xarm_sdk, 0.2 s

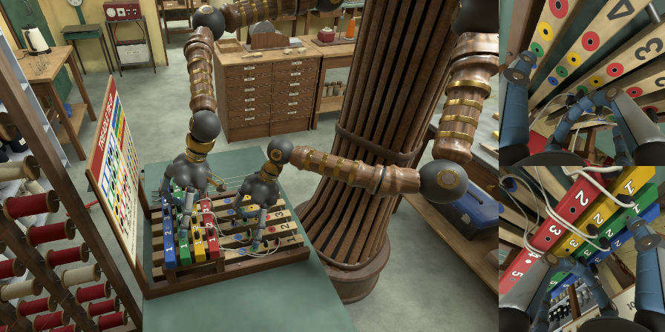R 834 -142 197, 34 -16 -92, 83 -41 38, 0, tips 0 -6 163, 116 0 177, -1 8 164, -116 0 177. L 651 -38 84, 34 -17 -93, -83 41 -38, 0, tips 0 6 163, 116 0 177, 0 -8 162, -116 0 177. Base. Camera 1078 470 853, -51 -58 -63, -75 66 -1
right.set_servo_cartesian([834.0, -141.6, 196.8, 157.6, -0.2, 64.0])
right.set_gripper_position(0)
right.move_thumb(0.0, -5.9, 163.4)
right.move_index(115.6, 0.0, 177.0)
right.move_middle(-0.6, 8.0, 163.8)
right.move_ring(-116.1, 0.0, 176.7)
left.set_servo_cartesian([650.8, -37.7, 84.4, -157.7, -0.1, -116.1])
left.set_gripper_position(0)
left.move_thumb(0.0, 6.1, 162.9)
left.move_index(115.6, 0.0, 177.2)
left.move_middle(0.0, -8.1, 162.0)
left.move_ring(-115.6, -0.2, 176.9)
base.move(0.0, 0.0, 0.0)

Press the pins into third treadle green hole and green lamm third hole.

right.set_servo_cartesian([836.0, -141.3, 188.2, 157.9, 0.1, 64.0])
right.move_thumb(0.0, 8.5, 151.6)
right.move_index(116.3, 0.0, 177.0)
right.move_middle(0.0, -14.3, 146.3)
right.move_ring(-115.7, 0.0, 176.9)
left.set_servo_cartesian([652.5, -39.0, 69.4, -157.9, -0.1, -116.2])
left.move_thumb(0.0, -7.5, 152.0)
left.move_index(115.6, 0.0, 177.0)
left.move_middle(0.0, 12.7, 145.4)
left.move_ring(-115.8, -0.2, 177.3)
base.move(0.1, -0.1, 0.0)
